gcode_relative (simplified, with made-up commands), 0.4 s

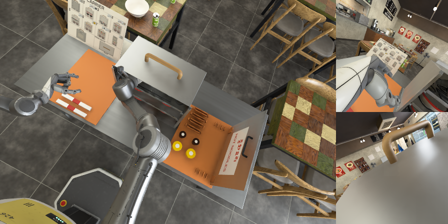R 888 54 281, 76 49 -43, 58 -81 10, 32, tips 13 17 134, 16 82 135, 7 49 68, -11 47 60. L 605 261 277, 63 -63 -46, -71 -71 1, 40, tips 12 -12 134, 16 -90 136, 7 -47 80, -11 -43 71. Base. Camera 382 -204 1077, 37 1 -93, 44 -88 17

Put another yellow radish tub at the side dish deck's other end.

T1 G91 G1 X1.3 Y0.8 Z-2.5 A0.0 B0.0 C0.0 S16.5
